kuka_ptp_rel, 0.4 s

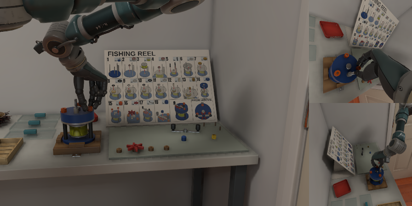R joints 103 60 -122 124 -133 81 -69, 487 -249 131, 0 0 -100, 78 -62 0, 16, tips 15 31 125, 24 63 126, 6 63 126, -10 40 66, -21 39 59. Torso joints 770. Base. Camera -369 -321 361, 96 -14 -26, -14 -99 1

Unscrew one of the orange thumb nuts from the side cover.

PTP_REL {A1 -0.10, A2 0.04, A3 -0.05, A4 0.04, A5 -0.14, A6 -0.03, A7 0.08}
GRIP(5.6)
SET_thumb({thumb_x 0.0, thumb_y 6.2, thumb_z 0.0})
SET_index({index_x 0.5, index_y -6.2, index_z -0.3})
SET_middle({middle_x 0.0, middle_y -6.1, middle_z 0.0})
